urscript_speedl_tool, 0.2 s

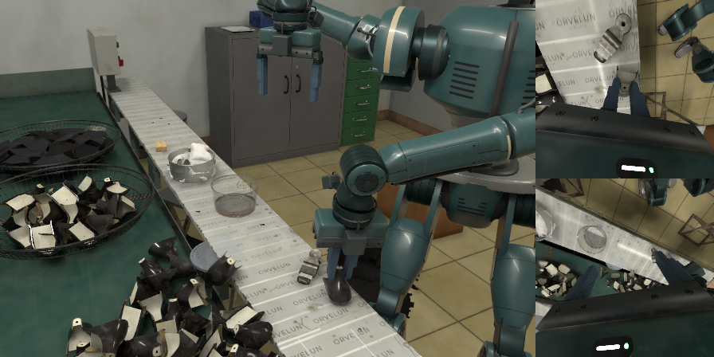R 43 225 889, 0 100 0, 89 0 -45, 101. L 130 479 643, -7 99 14, 99 6 10, 19. Camera 1278, 0 42 91, 100 -1 0

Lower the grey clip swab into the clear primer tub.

speedl(in_tool([-0.057, 0.061, 0.108, -0.02, -0.05, -0.02]), a=5) # right
rq_move(103) # right
speedl(in_tool([-0.019, -0.001, -0.134, 0.14, -0.15, 0.27]), a=5) # left
rq_move(254) # left
